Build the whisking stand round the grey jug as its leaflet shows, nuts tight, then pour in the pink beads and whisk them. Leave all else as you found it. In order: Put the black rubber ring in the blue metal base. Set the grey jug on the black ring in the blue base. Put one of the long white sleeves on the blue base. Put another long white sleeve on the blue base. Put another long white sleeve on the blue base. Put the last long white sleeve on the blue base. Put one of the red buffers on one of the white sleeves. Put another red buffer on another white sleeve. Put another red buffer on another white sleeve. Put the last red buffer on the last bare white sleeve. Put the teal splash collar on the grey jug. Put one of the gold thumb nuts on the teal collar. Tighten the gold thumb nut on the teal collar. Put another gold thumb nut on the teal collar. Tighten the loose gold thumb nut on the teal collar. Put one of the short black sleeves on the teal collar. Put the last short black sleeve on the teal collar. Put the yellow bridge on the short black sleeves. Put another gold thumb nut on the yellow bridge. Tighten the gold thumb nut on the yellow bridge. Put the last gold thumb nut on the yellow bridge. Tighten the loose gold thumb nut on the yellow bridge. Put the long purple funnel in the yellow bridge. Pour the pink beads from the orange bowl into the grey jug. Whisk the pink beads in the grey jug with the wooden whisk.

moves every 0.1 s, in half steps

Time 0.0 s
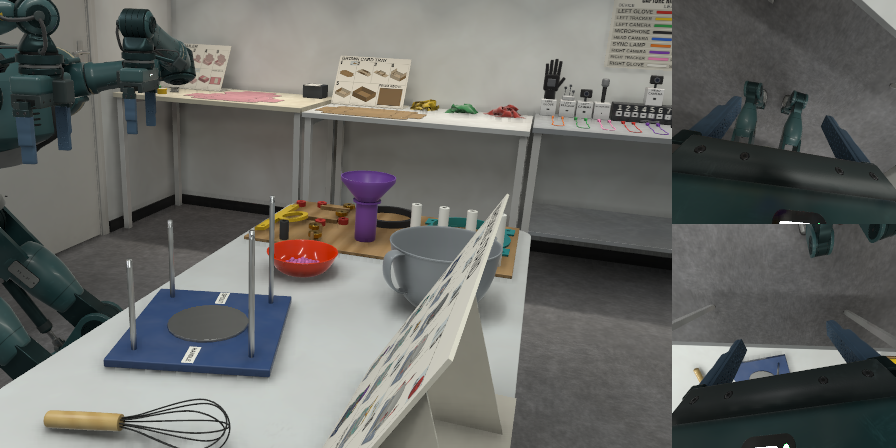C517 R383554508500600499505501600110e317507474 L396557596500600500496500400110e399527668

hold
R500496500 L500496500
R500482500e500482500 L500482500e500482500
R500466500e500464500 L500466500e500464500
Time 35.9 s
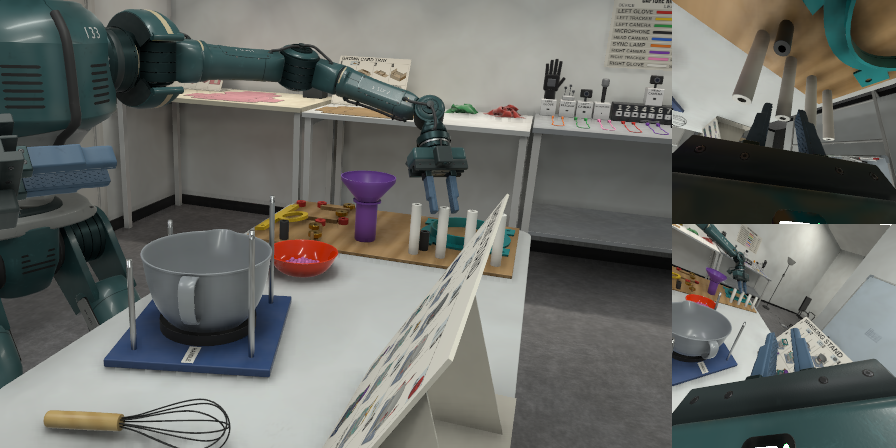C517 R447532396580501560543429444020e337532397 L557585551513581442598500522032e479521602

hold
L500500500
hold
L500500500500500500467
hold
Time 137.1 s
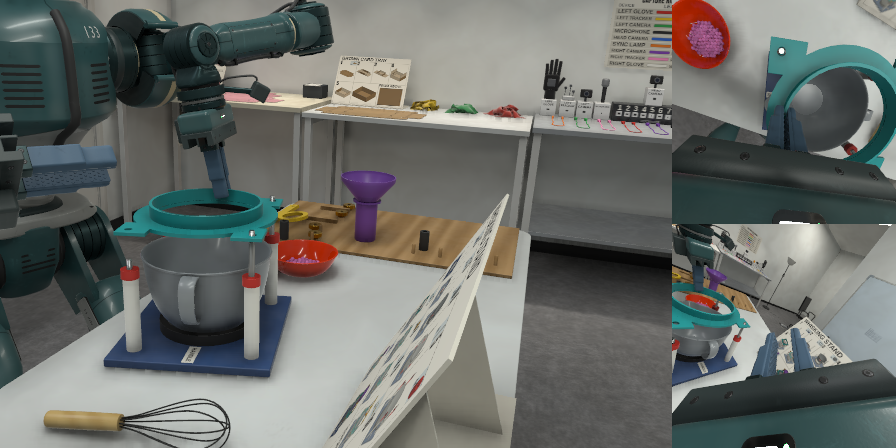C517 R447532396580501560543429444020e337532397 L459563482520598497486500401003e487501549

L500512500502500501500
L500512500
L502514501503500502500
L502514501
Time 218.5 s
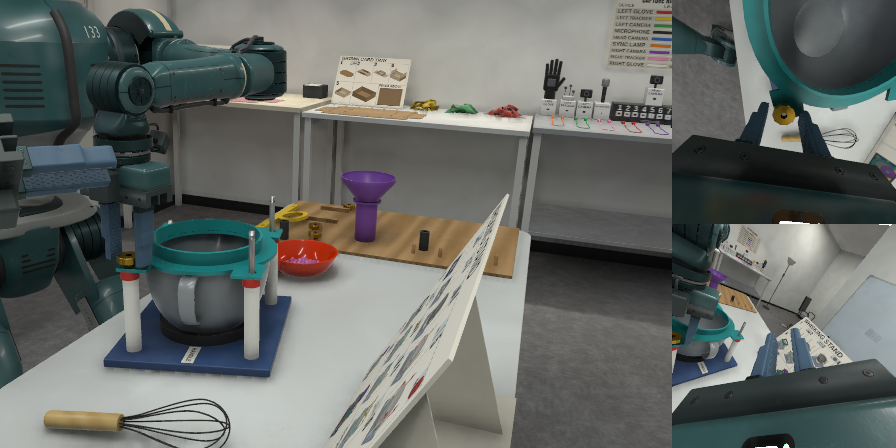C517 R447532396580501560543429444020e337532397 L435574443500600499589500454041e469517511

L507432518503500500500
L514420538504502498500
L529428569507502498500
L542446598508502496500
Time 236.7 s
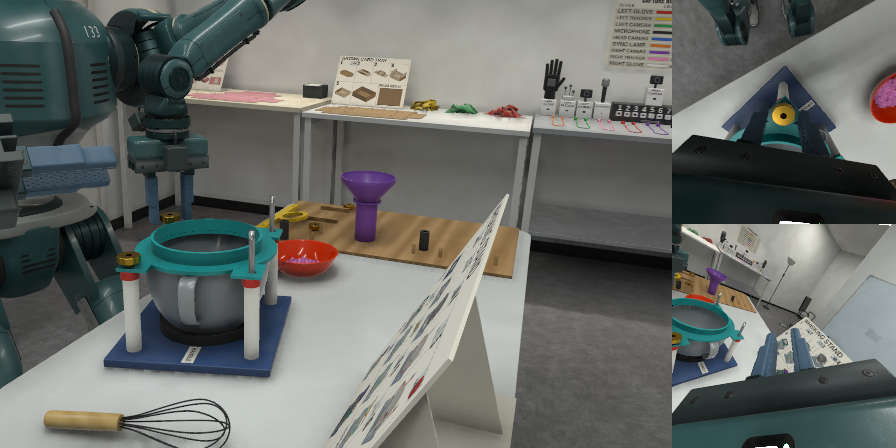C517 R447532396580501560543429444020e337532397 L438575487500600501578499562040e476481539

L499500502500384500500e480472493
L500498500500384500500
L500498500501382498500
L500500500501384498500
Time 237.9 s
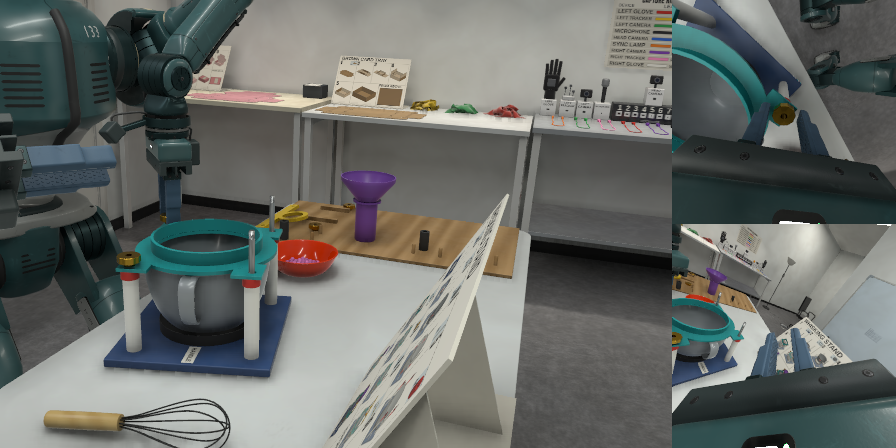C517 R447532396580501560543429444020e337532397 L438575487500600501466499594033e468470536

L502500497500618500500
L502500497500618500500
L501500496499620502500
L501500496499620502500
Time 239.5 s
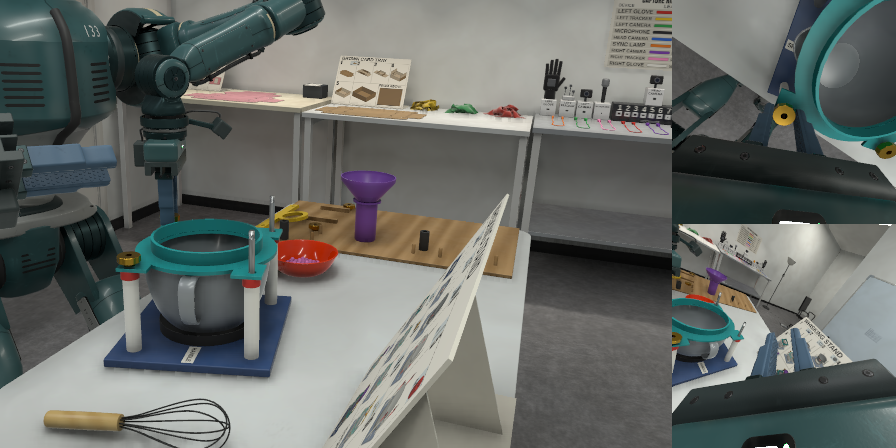C517 R447532396580501560543429444020e337532397 L437575487501600500501500400028e482491541

L498500499500620503500
L500500500502620501500e505514504
L500500500502622501500
L500502500502620501500e504512501
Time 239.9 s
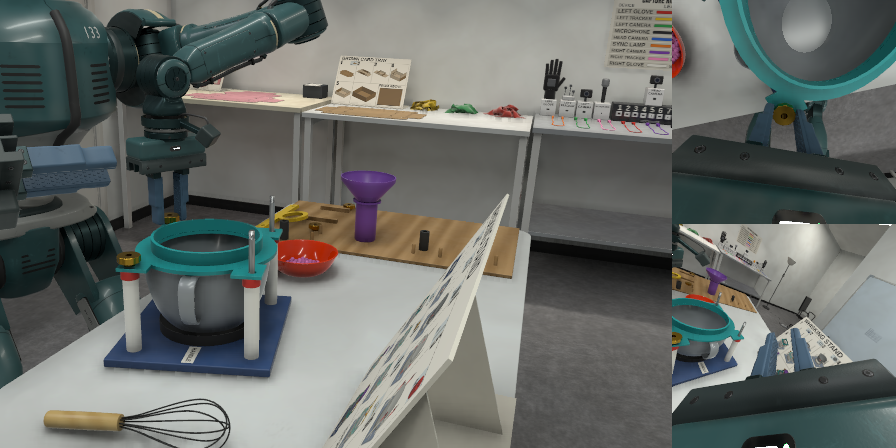C517 R447532396580501560543429444020e337532397 L437575487501600500423501436028e483495542

L500502500502620501500
L502502501502620501500
L502502501502620501500e505512504
L502502501502612501500
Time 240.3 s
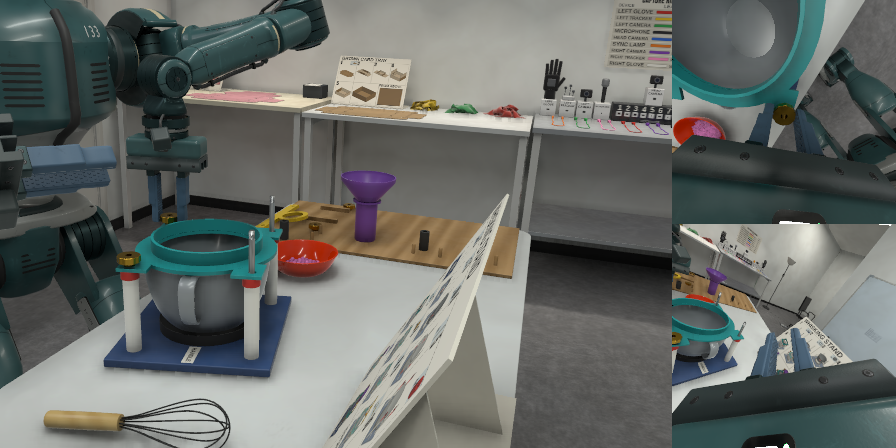C517 R447532396580501560543429444020e337532397 L437575487501600500401501516028e484498542

L502502501502570501500
L502500501502528501500
hold
hold
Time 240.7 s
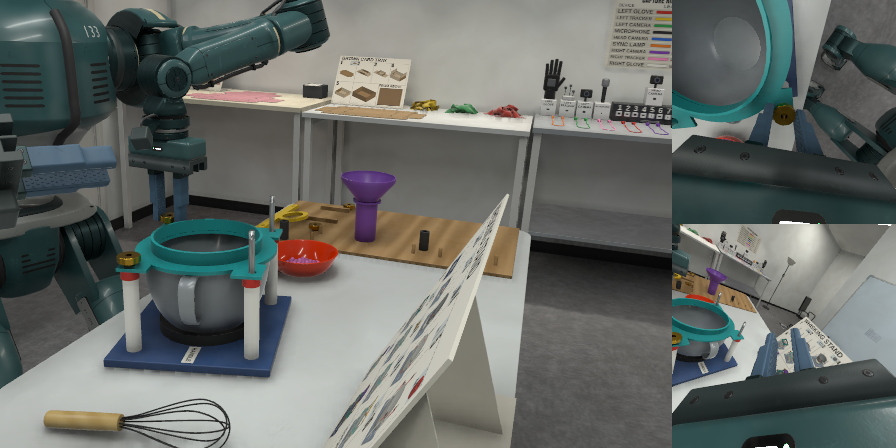C517 R447532396580501560543429444020e337532397 L437575487501600500407501538028e484499542

L500500500502450501515e498492499
L500500500502402501512
L500500500500380500500
L498500499500380500500e494488495
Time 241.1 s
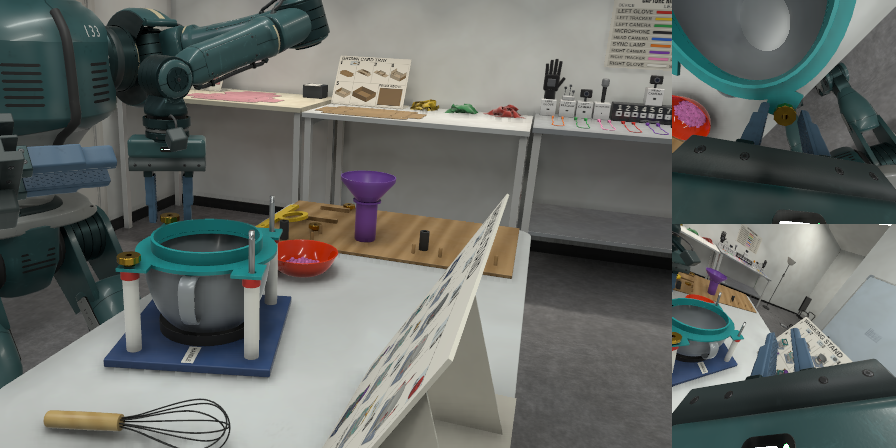C517 R447532396580501560543429444020e337532397 L438575487500600500404501473040e484497542

L498500499500380500500
L501500498501380498500e494484495
L500500500501382498500
L500500500500380500500e492484497
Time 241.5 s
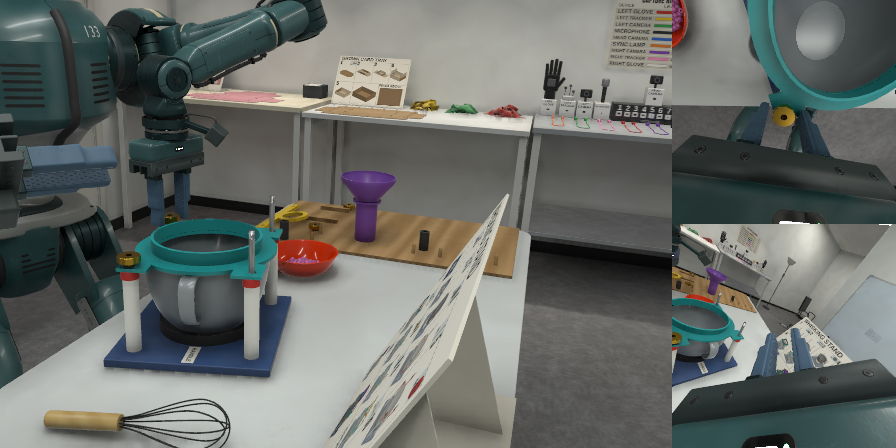C517 R447532396580501560543429444020e337532397 L438575487501600501450501414040e483494541

L500500500500380500500
L500500500500380500500
L500498500500382500500e493482500
L500500500501380498500
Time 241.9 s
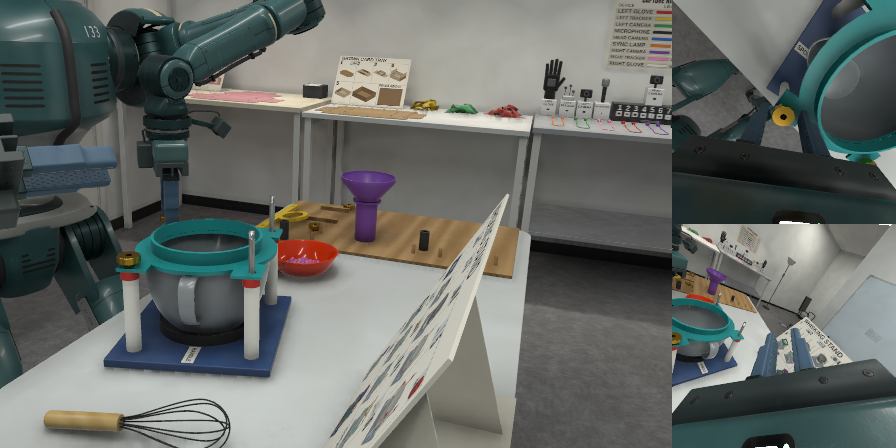C517 R447532396580501560543429444020e337532397 L438575487500600501544501410040e482491541

L500500500501382498500
L500500500501382498500e491480496
L500500500501380498500
L498500499501380498500
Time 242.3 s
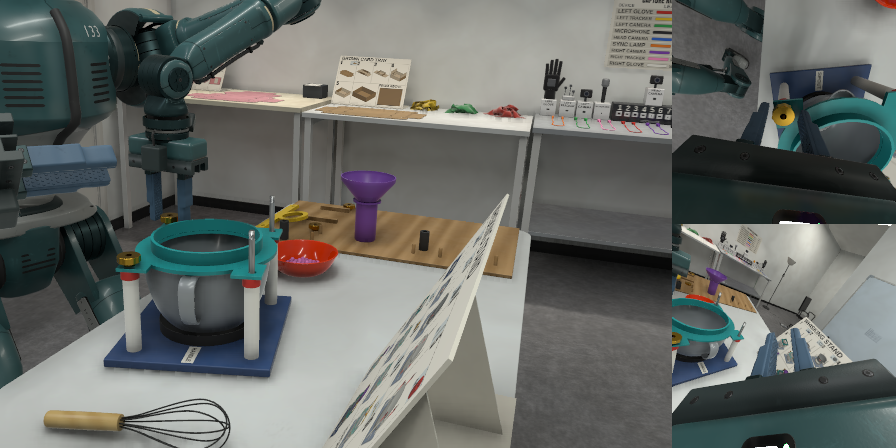C517 R447532396580501560543429444020e337532397 L438575487500600501597500475040e479487540

L498500499500380500500e487474498
L500500500501380498500
L500500500501380498500
L500500500501380498500
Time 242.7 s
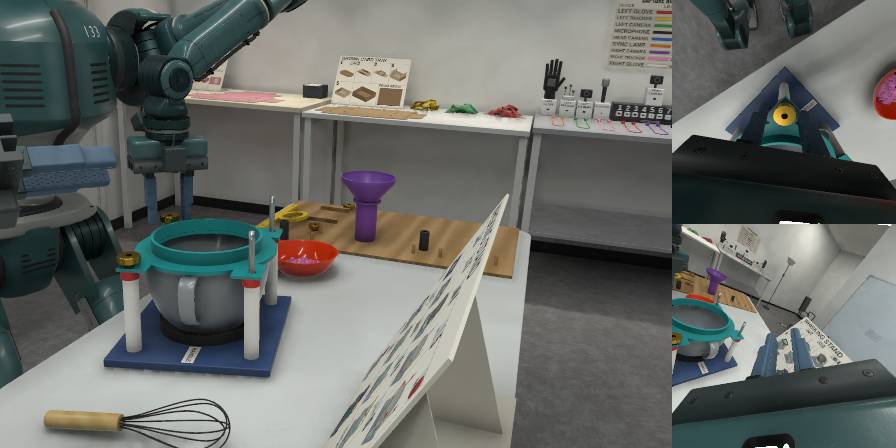C517 R447532396580501560543429444020e337532397 L438575487500600501581500559040e477482539

L500500500501380498500
L499500502501382498500e477468490
L500498500501382498500
L500498500501382498500
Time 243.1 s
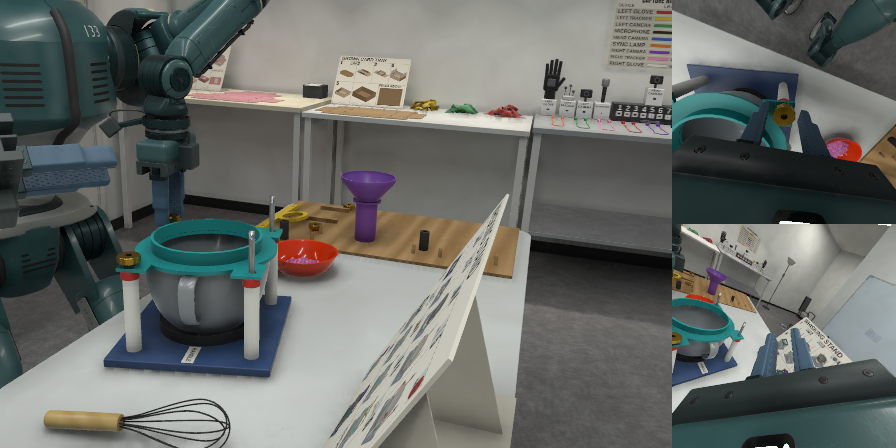C517 R447532396580501560543429444020e337532397 L438575487500600501508499600040e472476537

L500500500501380498500
L500500500501388498500
L500500500500430500500
L500500500500472500500
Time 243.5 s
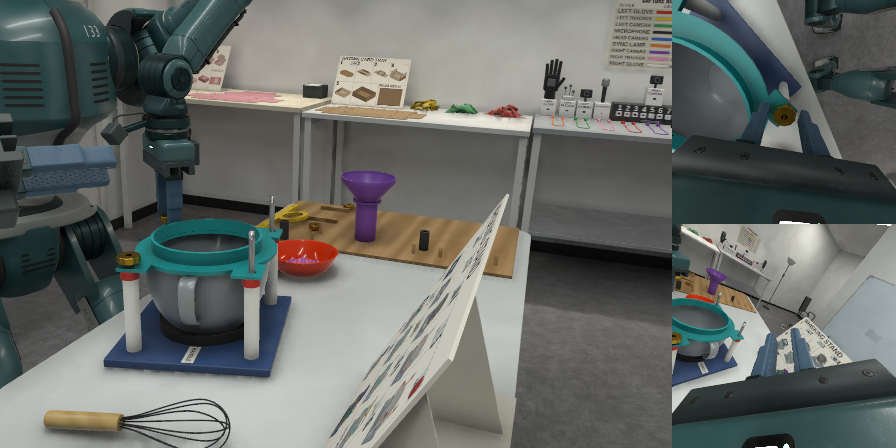C517 R447532396580501560543429444020e337532397 L438575487500600501447499585040e467470536

hold
hold
L498500499500550500460
L500500497500598500500
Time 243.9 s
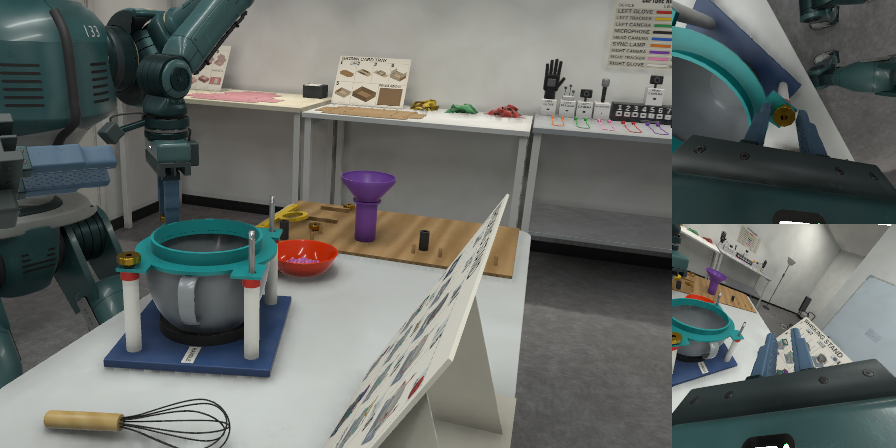C517 R447532396580501560543429444020e337532397 L437575487500600501466499594031e468471536

L501500498500618500500
L502500497499620502500
L502500497499622502500e521528508
L504500495499622502500
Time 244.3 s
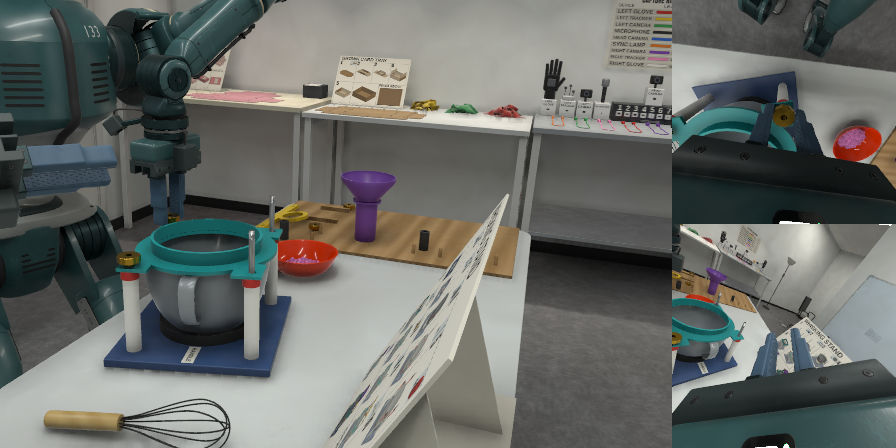C517 R447532396580501560543429444020e337532397 L437575487500600502551498586028e474478538

L502500494499620502500
L502500494499620502500
L500500493499622502500e513522502
L500500493499620502500
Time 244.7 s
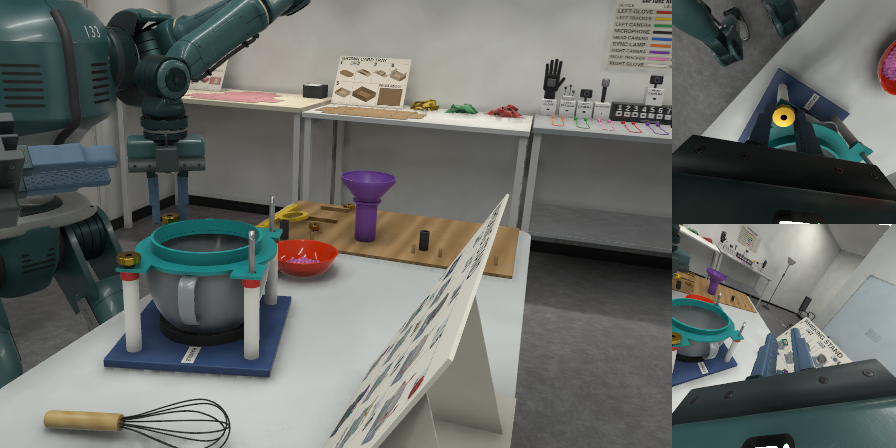C517 R447532396580501560543429444020e337532397 L438575487502600503599498516028e477483538

L499500492498620503500
L498500493498620503500e512522507
L498500493498620503500
L495500494499620504500
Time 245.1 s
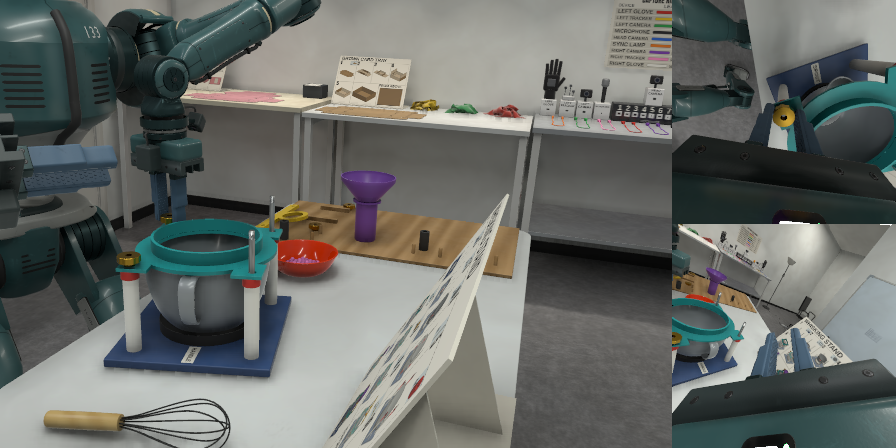C517 R447532396580501560543429444020e337532397 L438575487503600501576499435028e479487539

L495500494499620504500e511518506
L494500495499620504500e509516504
L495500496501622506500e510516507
L494500498501622506500
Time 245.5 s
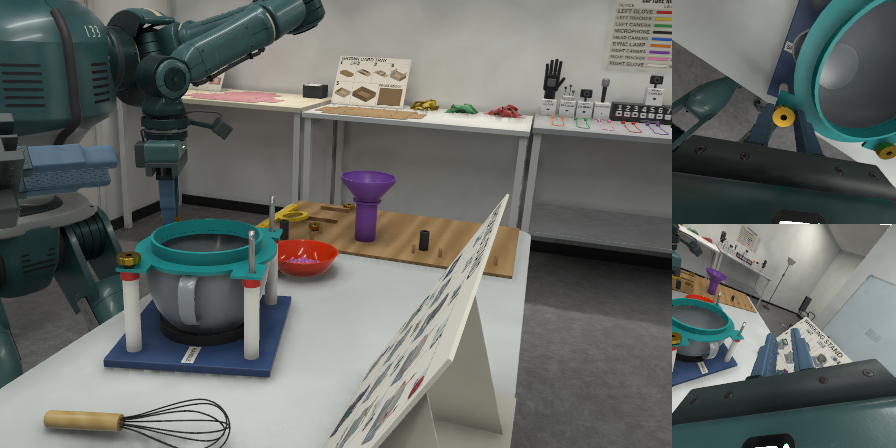C517 R447532396580501560543429444020e337532397 L438575487502600500499500400028e481491541

L494500498502620504500
L496500499500620503500e506516502
L494500501500622503500
L496500502502622501500
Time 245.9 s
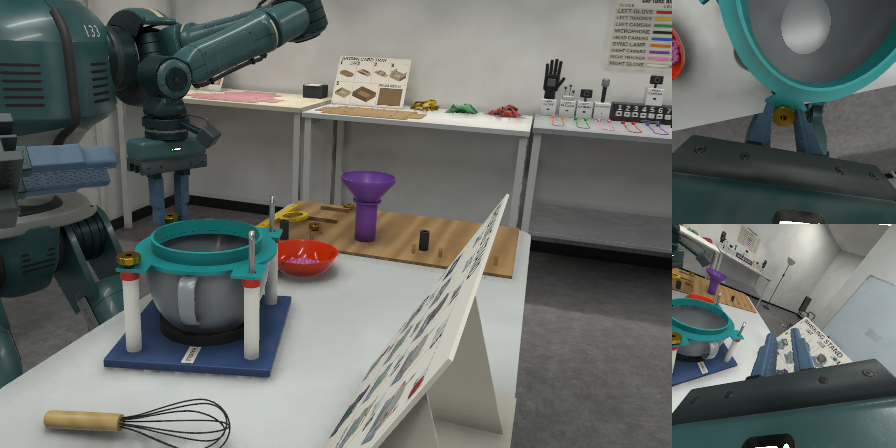C517 R447532396580501560543429444020e337532397 L438575487501600499423500436028e483494542

L496500502503620502500e504514501
L498500503503620502500
L499500504502620501500
L500500503502612501500e503510502
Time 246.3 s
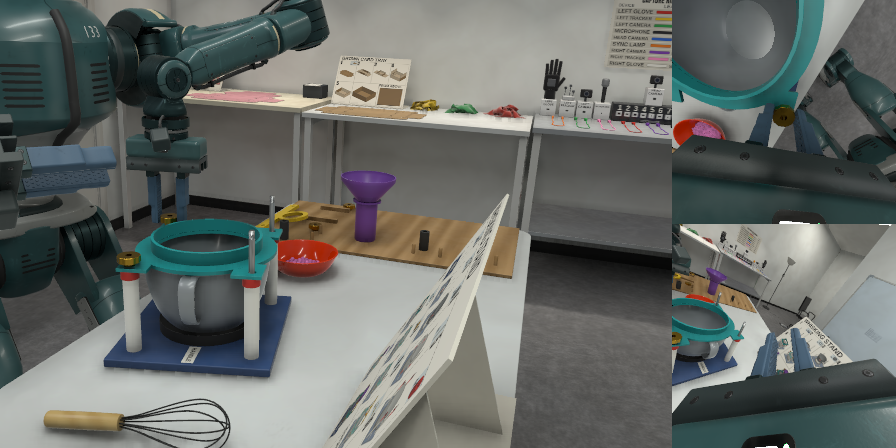C517 R447532396580501560543429444020e337532397 L437575486500600500402500517028e484498542

L500500503502572501500
hold
L502500504502504501500
hold
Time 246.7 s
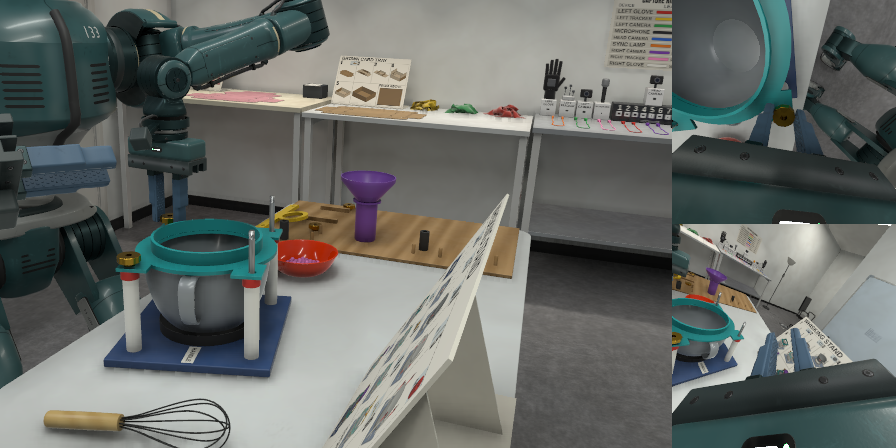C517 R447532396580501560543429444020e337532397 L437575486500600500408500539028e484498542

hold
L500500500500500500500
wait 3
L502500501502450501515
L502500504503400500512
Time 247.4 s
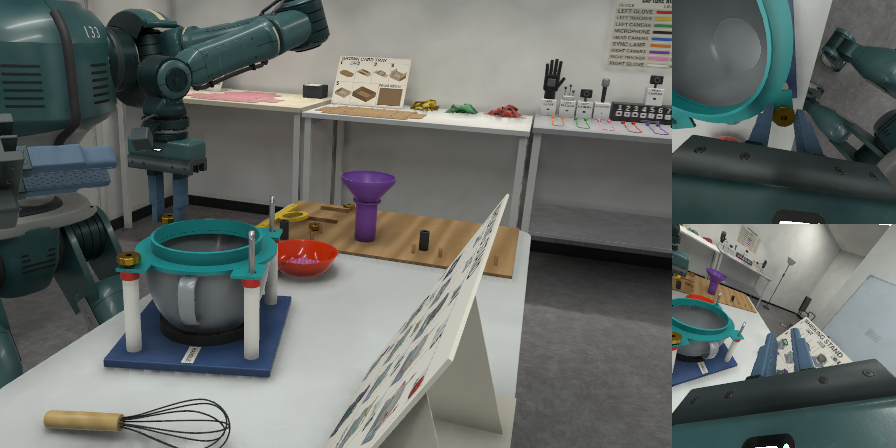C517 R447532396580501560543429444020e337532397 L437575487500600500404500527033e484498542

L503500502503380500500e496486499
L500500500501380498500
L500500500501380498500
L499500502501380498500e495484496
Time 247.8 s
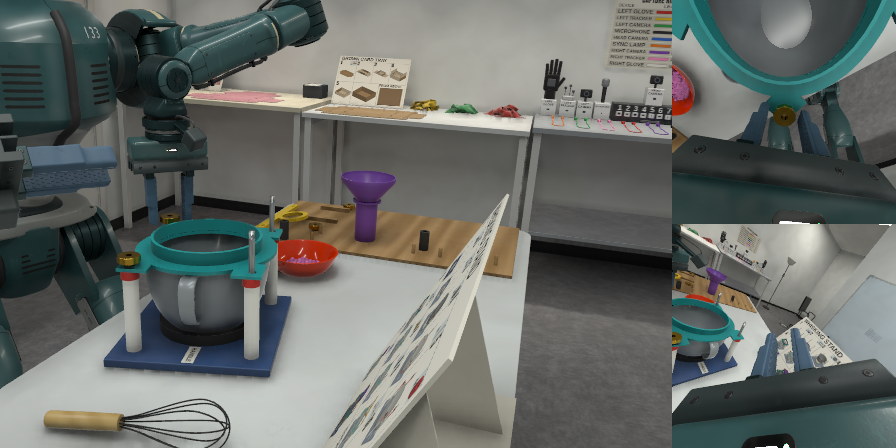C517 R447532396580501560543429444020e337532397 L438575487500600501417501444040e483496542

L500500500501380498500
L498498499500380497500
L500500500498380499500e493484500
L500500500500378500500
